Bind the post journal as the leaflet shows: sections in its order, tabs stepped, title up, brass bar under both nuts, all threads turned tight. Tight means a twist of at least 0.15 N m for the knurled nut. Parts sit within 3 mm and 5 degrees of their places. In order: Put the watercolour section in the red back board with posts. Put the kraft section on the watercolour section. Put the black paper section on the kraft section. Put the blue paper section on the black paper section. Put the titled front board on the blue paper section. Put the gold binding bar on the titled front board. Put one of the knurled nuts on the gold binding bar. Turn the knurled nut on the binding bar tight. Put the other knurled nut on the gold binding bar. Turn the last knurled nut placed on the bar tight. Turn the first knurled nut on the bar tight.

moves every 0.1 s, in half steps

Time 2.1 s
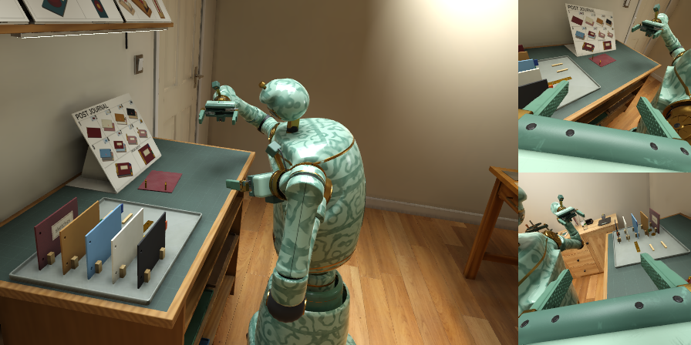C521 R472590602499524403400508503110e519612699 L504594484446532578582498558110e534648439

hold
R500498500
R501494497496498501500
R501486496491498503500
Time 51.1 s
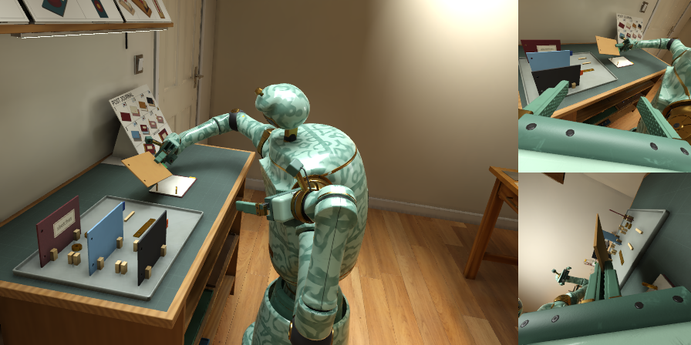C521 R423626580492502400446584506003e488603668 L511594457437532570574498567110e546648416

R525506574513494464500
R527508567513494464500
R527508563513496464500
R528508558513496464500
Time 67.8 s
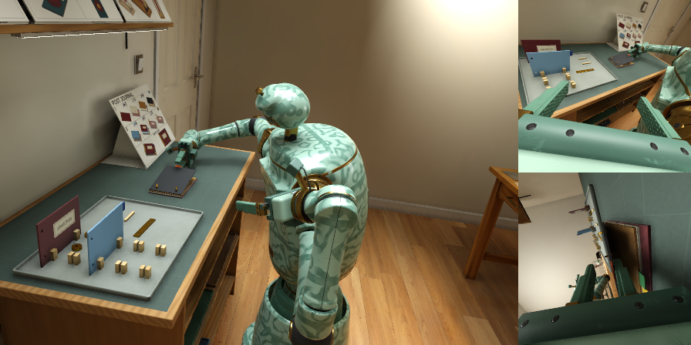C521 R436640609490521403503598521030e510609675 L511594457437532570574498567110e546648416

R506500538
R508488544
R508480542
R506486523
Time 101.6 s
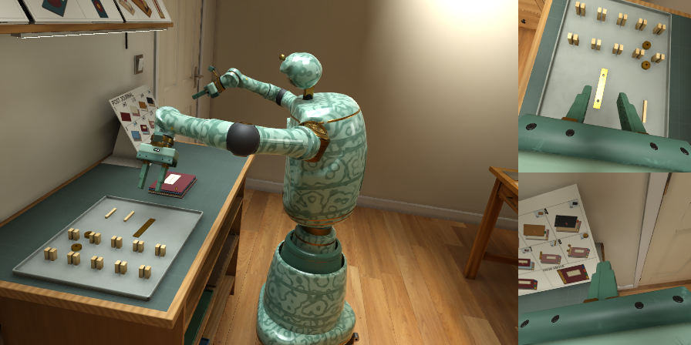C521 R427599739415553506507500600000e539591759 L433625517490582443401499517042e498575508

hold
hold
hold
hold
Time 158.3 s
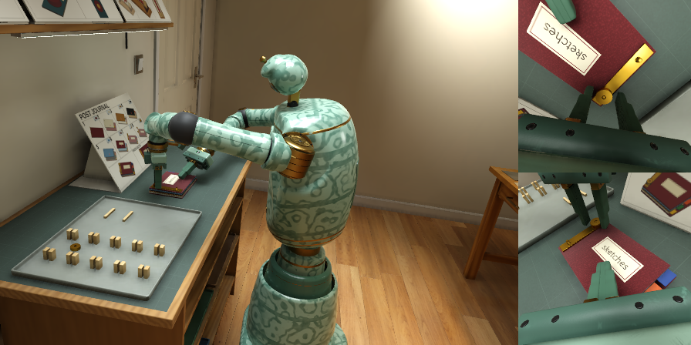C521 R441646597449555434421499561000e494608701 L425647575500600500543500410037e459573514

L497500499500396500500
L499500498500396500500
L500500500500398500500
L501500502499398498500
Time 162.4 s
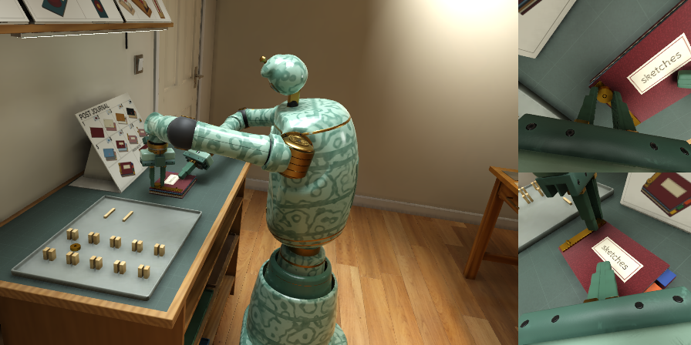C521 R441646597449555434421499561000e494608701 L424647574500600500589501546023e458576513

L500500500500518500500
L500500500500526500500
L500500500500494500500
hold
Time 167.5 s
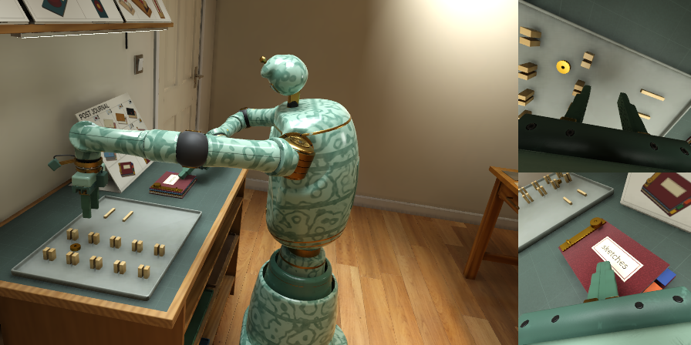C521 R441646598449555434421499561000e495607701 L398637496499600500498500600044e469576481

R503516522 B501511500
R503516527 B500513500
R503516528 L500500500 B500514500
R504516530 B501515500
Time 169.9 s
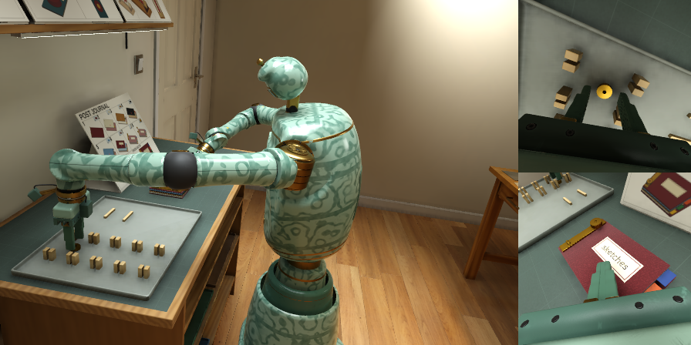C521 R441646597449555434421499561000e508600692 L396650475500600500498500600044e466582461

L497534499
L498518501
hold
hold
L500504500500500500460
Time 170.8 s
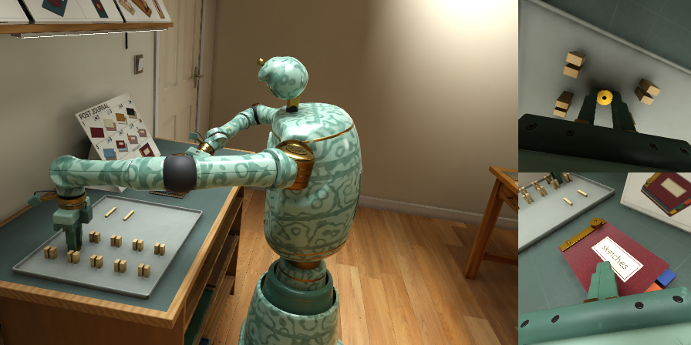C521 R441646597449555434421499561000e508600692 L396653475500600500498500600023e465585462

hold
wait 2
L499504503500500500500
hold
L502488506
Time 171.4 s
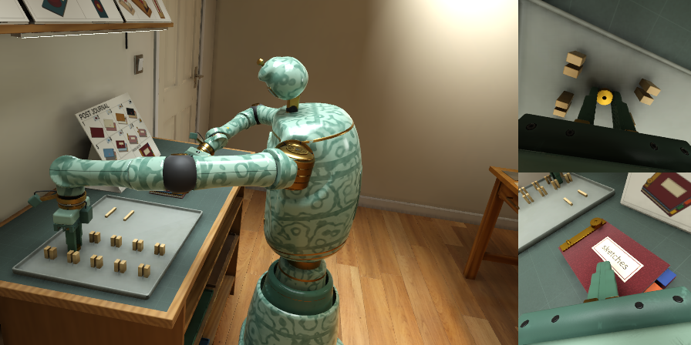C521 R441646597449555434421499561000e508600692 L396653475500600500497500600023e465585462

L507462515500498500500
L516452535500494500500
R501514502 L532464563499492498500
L541480585499490498500
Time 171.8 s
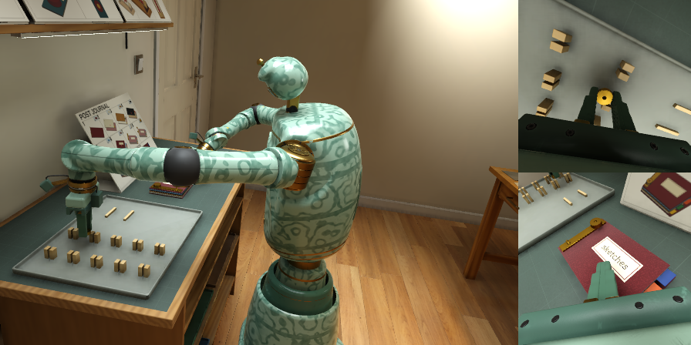C521 R441646597449556435421499561000e508599692 L401645486499600500493500600023e467579460

L546490592501490497500
R503516501 L546492592501490497500
L546492592502490499500
L546492594500492500500
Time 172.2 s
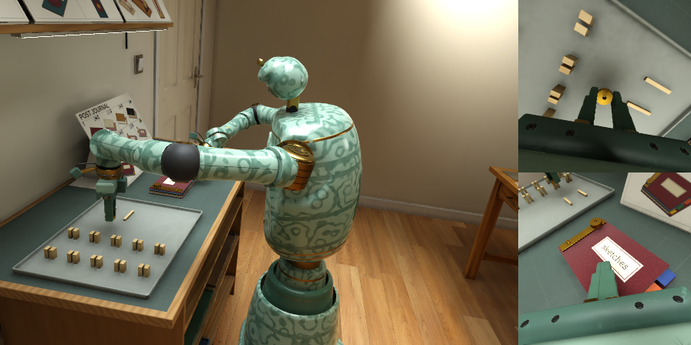C521 R441646597449555434421499561000e508599692 L410643506499600500485500599023e467577461

L546492594499492498500
L546492594501492497500
L546492592502492499500
L546494592502494499500
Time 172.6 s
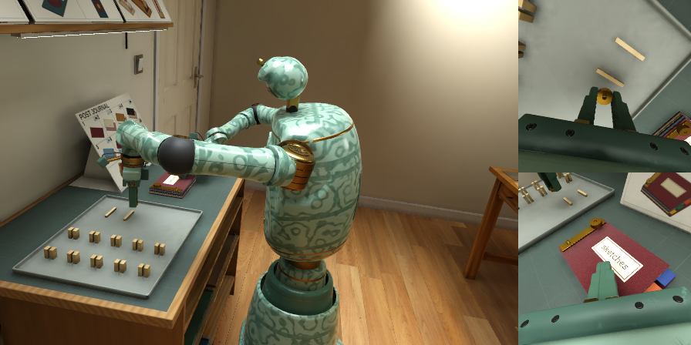C521 R441646597449555434421499561000e508600692 L420641526499600500479500598023e463576468

L546496592499494498500
L544496593499492498500
L544496593502492499500
L544496593502492499500
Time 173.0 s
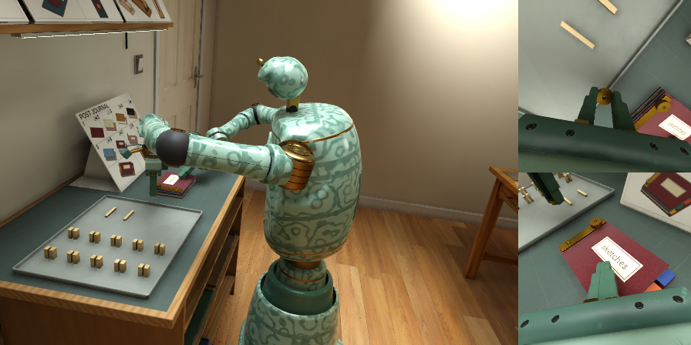C521 R441646597449555434421499561000e508600692 L430640547500600500474500596023e459576480

L546494592500492500500
L545494588500492500500
L541496585499490498500
L535504573501490497500
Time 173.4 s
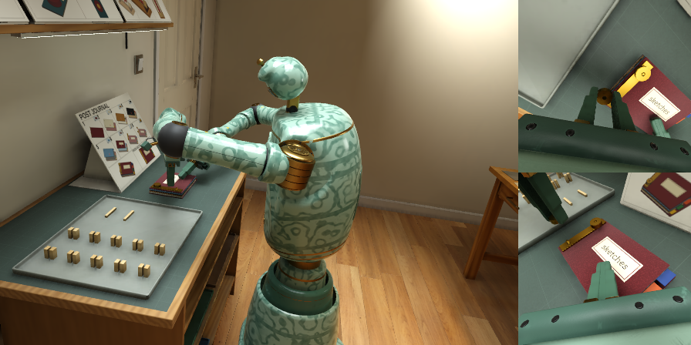C521 R441646597449555435421499561000e508600692 L438639564500600499468501595023e456576495

R500516500 L527518556502492499500
L516522535501494502500
L507512515
hold
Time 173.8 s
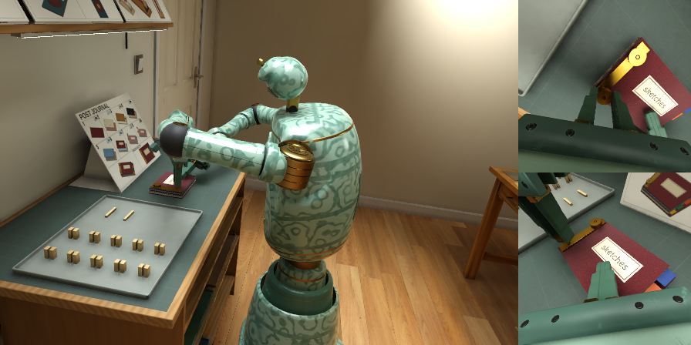C521 R441646597449555434421499561000e508600692 L442643573499600500463500593023e455578502

hold
hold
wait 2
L497504499
L496510499
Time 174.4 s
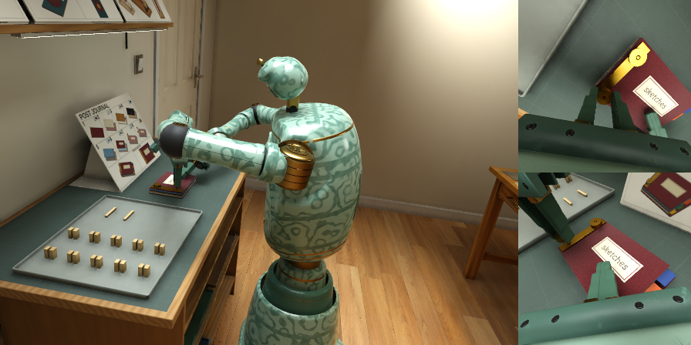C521 R441646597449555434421499561000e508600692 L442643572500600500463500593023e455578502

L496512499
L497510499
L497510499
L498510501
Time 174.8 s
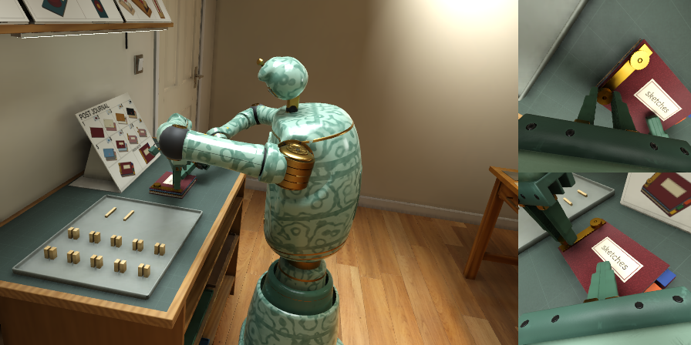C521 R441646597449555434421499561000e508600692 L441646572499600500463500593023e455580502

L498510501
L498510501
hold
L498504501
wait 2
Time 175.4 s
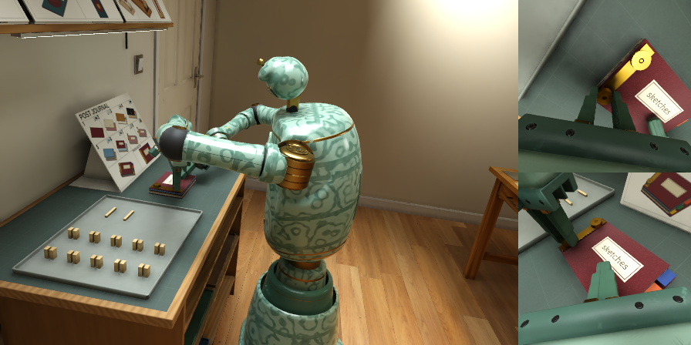C521 R441646597449555434421499561000e508600692 L442647572499600500464500593023e455581502

L498504501500546500500
L498504501500592500500
L500504500500610500500
L500506500500612500500
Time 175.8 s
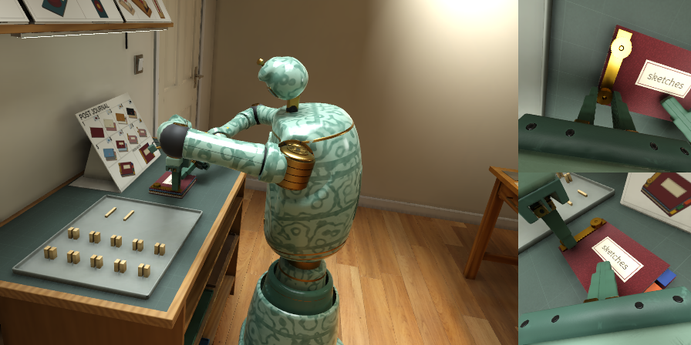C521 R441646597449555434421499561000e508600692 L442647572500600500517500599023e455578503

L500506500500612500500
L500506500500612500500
L499506498500612500500
L499506498502612499500
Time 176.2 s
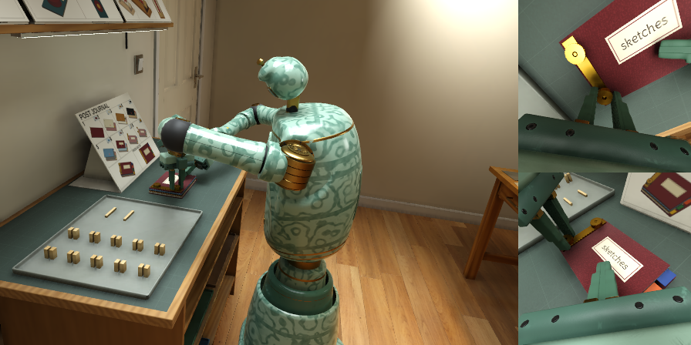C521 R441646597449555434421499561000e508600692 L442647572500600500585500553023e456575504

L499506498500612500500
L497506499500612500500
L497506499500612500500
L497506499500612500500
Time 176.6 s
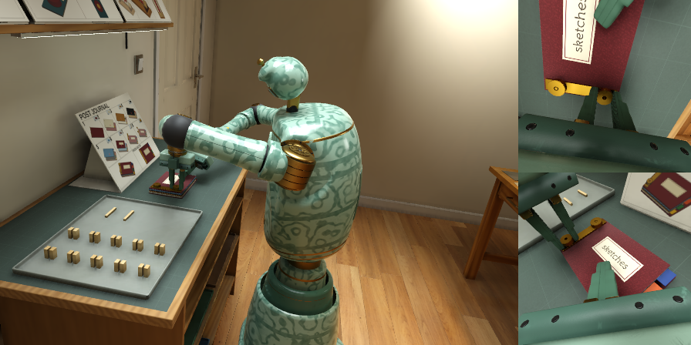C521 R441646597449555434421499561000e508600692 L442647572500600500596500473023e456573504

L497506499500612500500
L497506499501612502500
L497506499501612502500
L496506499500612500500
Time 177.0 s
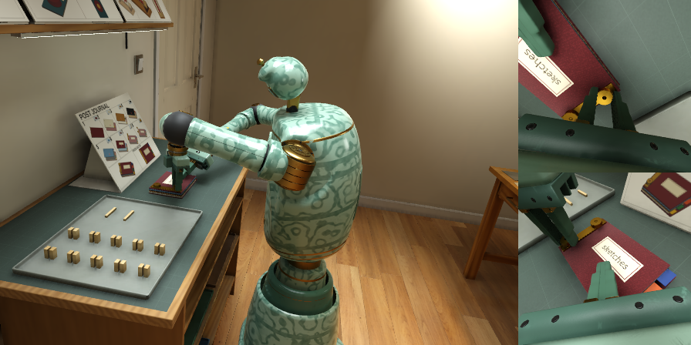C521 R441646597449555434421499561000e508600692 L442647572500600500553500415023e457571505

L496506499500612500500
L496506499501612502500
L496506499501612502500
L496506501501604502500
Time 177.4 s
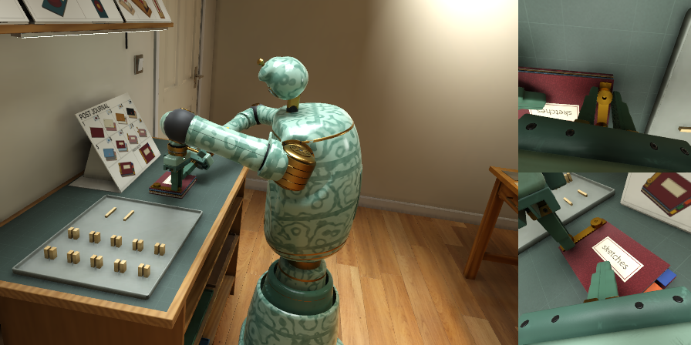C521 R441646597449555434421499561000e508600692 L442647572500600500463500407023e457569505

L496506501500566500500
hold
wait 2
L496502501
L496498501
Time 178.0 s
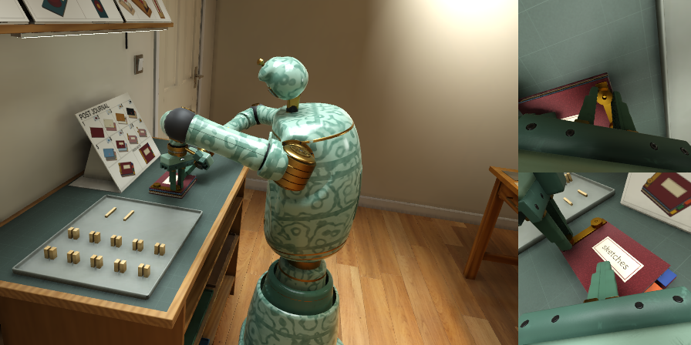C521 R441646597449555434421499561000e508600692 L442647572500600499438500421023e457569506

hold
hold
L496496501502502499514
L496492501500494500500
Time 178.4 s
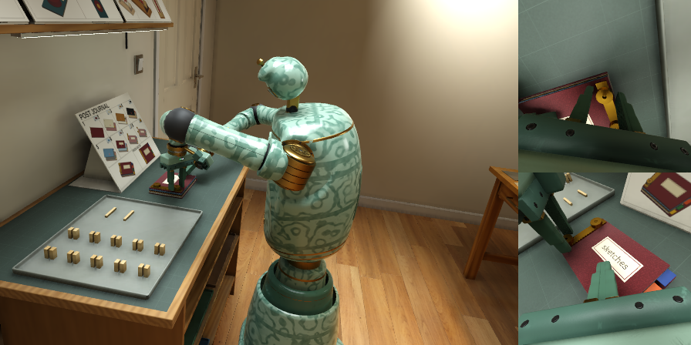C521 R441646597449555434421499561000e508600692 L441646572500600500438500422037e457569506

L498494501500456500500
L500498500500418500500
L500502500500400500500
L500502500500396500500
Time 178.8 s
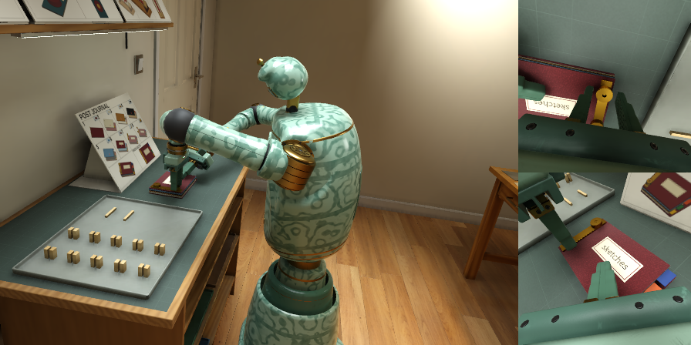C521 R441646597449555434421499561000e508600692 L441646572500600500494500400037e457569505

L500500500499396498500
L500500500499398498500
L498500501500396500500
L498500501500396500500
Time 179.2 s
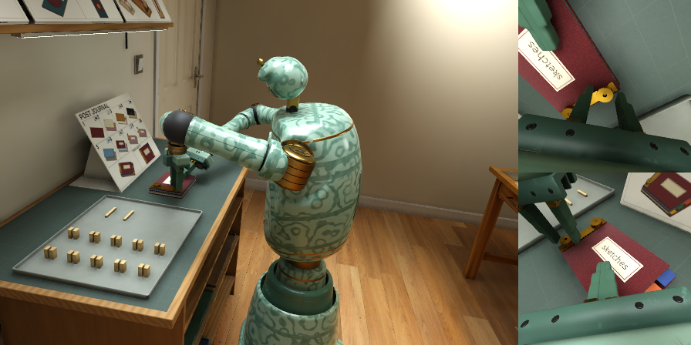C521 R441646597449555434421499561000e508600692 L441645572500600500567500426037e457570505

L500500500499398498500
L500500500499398498500
L498502501500396500500
L498502501498396501500
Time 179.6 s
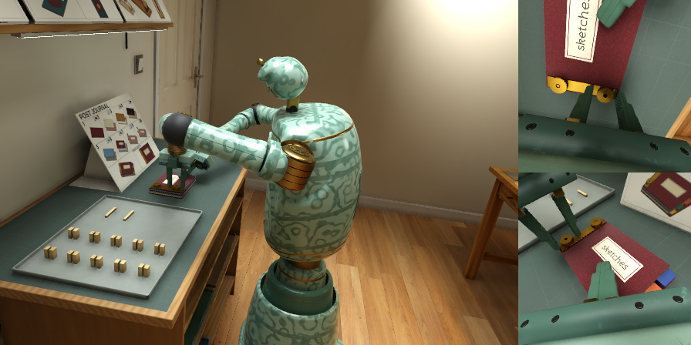C521 R441646597449555434421499561000e508600692 L441646572500600500600500494037e457572504

L500500500497396499500
L500500500500396500500
L498500501500396500500
L498500501500398500500
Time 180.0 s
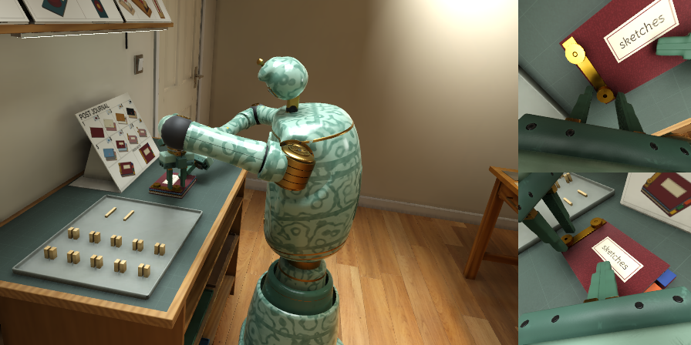C521 R441646597449555434421499561000e508600692 L441645572500600500574500567037e456574504

L500500500500398500500
L500500500499396498500
L498500501499396498500
L498502501498398501500
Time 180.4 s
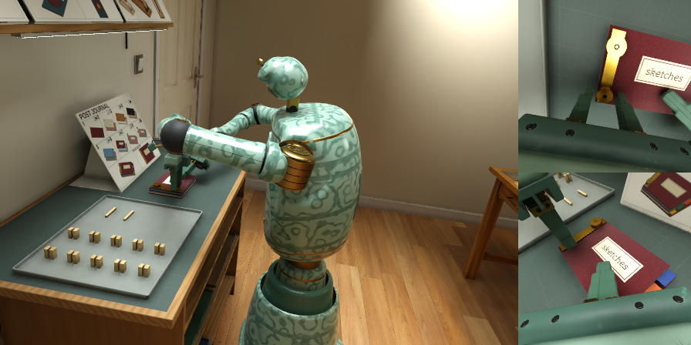C521 R441646597449555434421499561000e508600692 L441645572500600500505500600037e456576503

L500502500498398501500
L500500500499396498500
L500500500499396498500
L498500501500398500500
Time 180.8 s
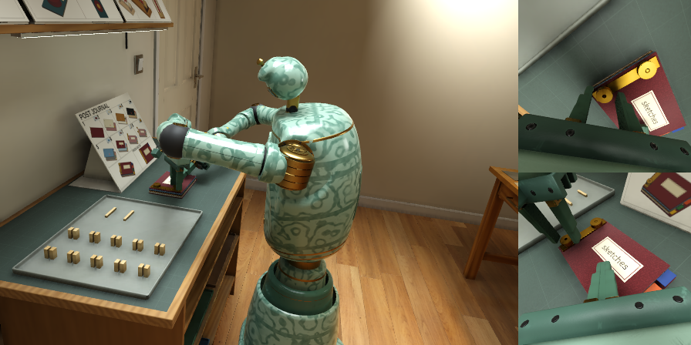C521 R441646597449555434421499561000e508600692 L442646572500600500433500575037e455579502

L500500500500396500500
L500500500500396500500
L498502501499396498500
L498500501499404498500e497524499
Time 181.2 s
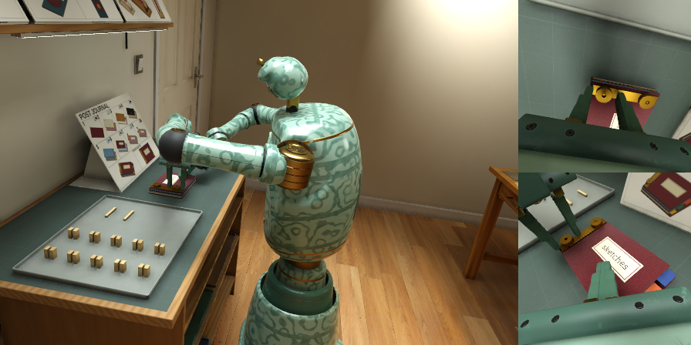C521 R441646597449555434421499561000e508600692 L441645572500600500400500506037e455582502

L500500500499440498500
L500500500500480500500
hold
hold
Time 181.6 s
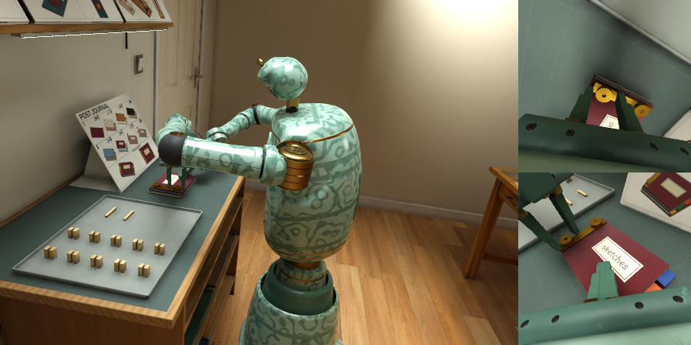C521 R441646597449555434421499561000e508600692 L442645572500600500401500489037e455584501

L498502501500544500463
L498502501500588500500
L498500501501604502500
L498500501501606502500
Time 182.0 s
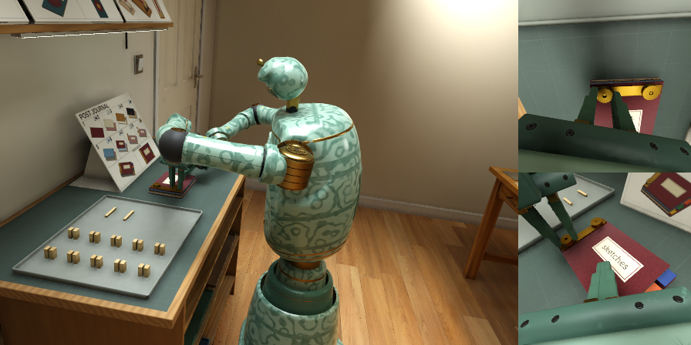C521 R441646597449555434421499561000e508600692 L442646572500600500413500549023e455582502

L498500501500604500500
L498500501501604502500
L500500500501604502500
L500502500501604502500
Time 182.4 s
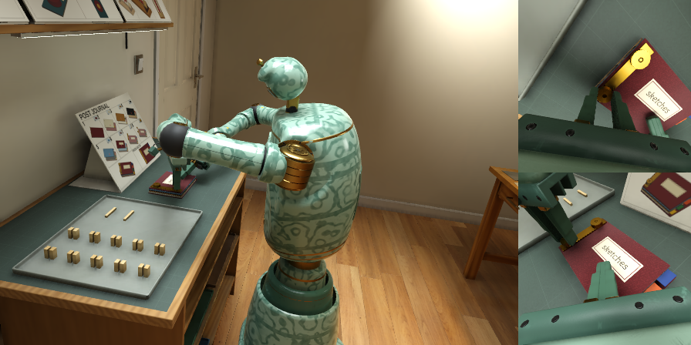C521 R441646597449555434421499561000e508600692 L441646572500600500473500596023e455578503

L500502500500604500500
L500502500500606500500
L500502500502606499500
L500502500502604499500
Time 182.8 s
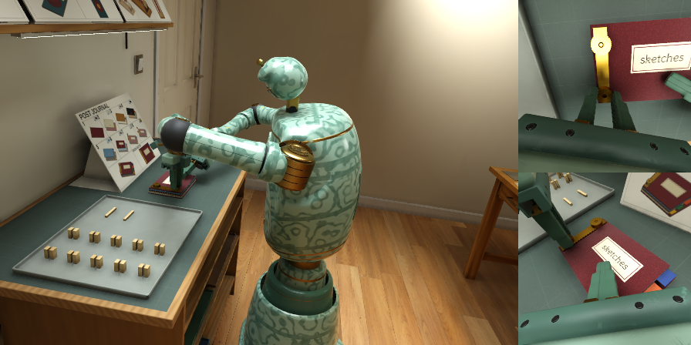C521 R441646597449555434421499561000e508600692 L441646572500600500550500587023e456575503

L500502500502604499500
L500502500500604500500
L500502500500604500500
L500502500502604499500
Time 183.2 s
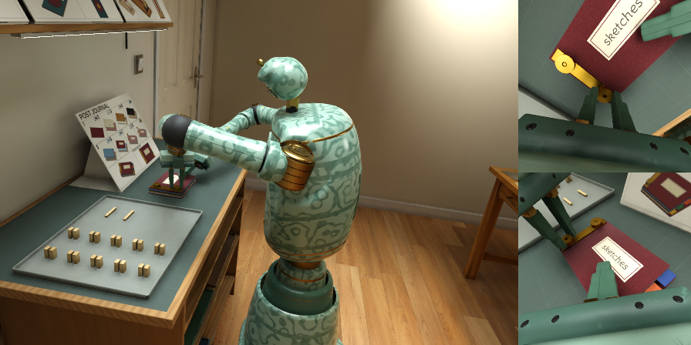C521 R441646597449555434421499561000e508600692 L441646572500600500597500526023e456573504

L500502500502606499500
L500502500500606500500
L500502500501604502500
L500502500502604499500
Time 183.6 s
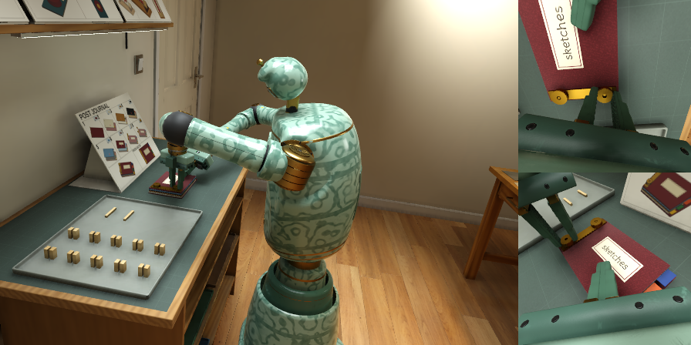C521 R441646597449555434421499561000e508600692 L442646572500600500586500449023e457571505

L500502500500604500500
L498502501500604500500
L498502501500606500500
L498502501503606501500
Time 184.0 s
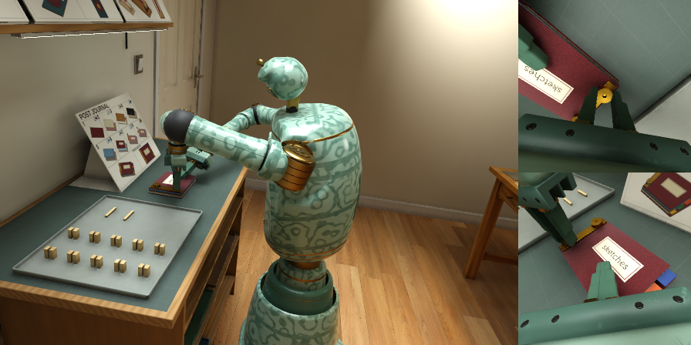C521 R441646597449555434421499561000e508600692 L442646572500600500524500403023e457570505

L498502501502604499500
L498502501500604500500
L498502501501604502500
L498502501501598502500
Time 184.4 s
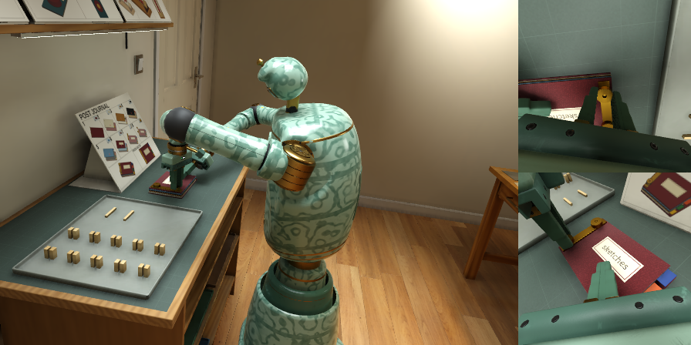C521 R441646597449555434421499561000e508600692 L442646572500600500448500414023e457568506

L498502501500562500500
hold
hold
hold
L500504500500500500514
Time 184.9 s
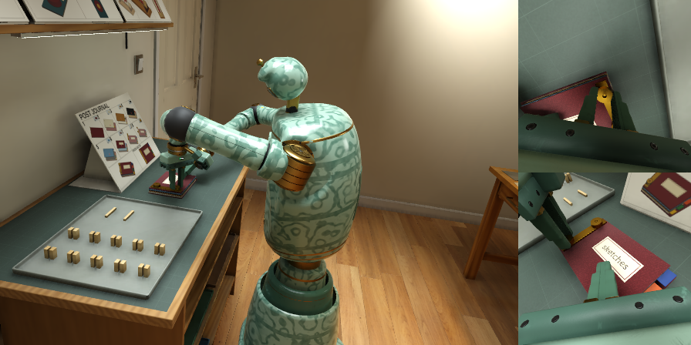C521 R441646597449555434421499561000e508600692 L442646572500600500434500425023e458568506

L500504500500492500500
L500502500500454500500
L500500500500416500500
L498500501500400500500
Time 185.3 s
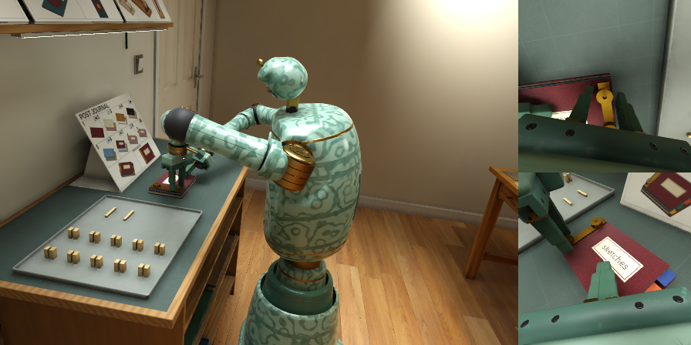C521 R441646597449555434421499561000e508600692 L442646572500600500461500408037e457569505

L498500501500396500500
L498500501499396498500
L500500500499396498500
L500500500500398500500
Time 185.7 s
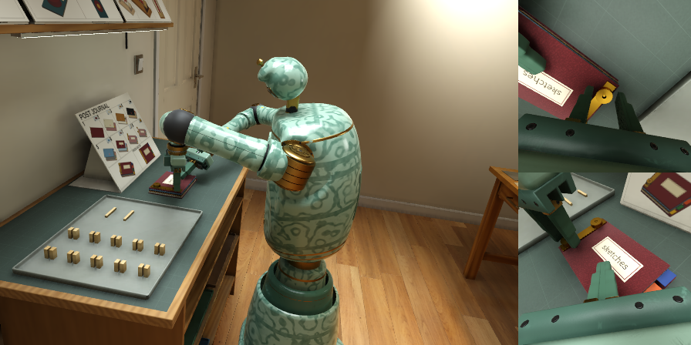C521 R441646597449555434421499561000e508600692 L442646572500600500538500407037e457570505

L500500500500398500500
L498500501500396500500
L498500501500396500500
L500500500500396500500
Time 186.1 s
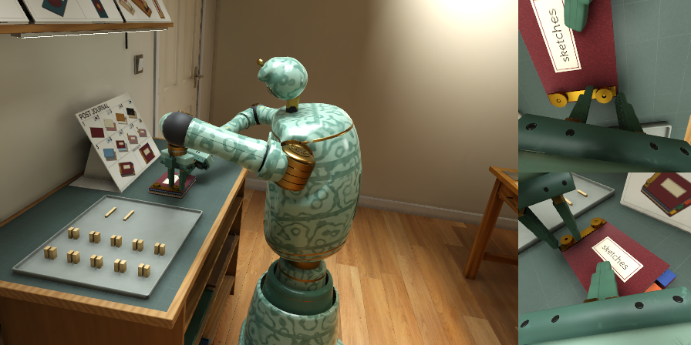C521 R441646597449555434421499561000e508600692 L442646572500600500592500461037e457571504

L500500500499396498500
L498500501499396498500
L498502501500398500500
L500502500500398500500
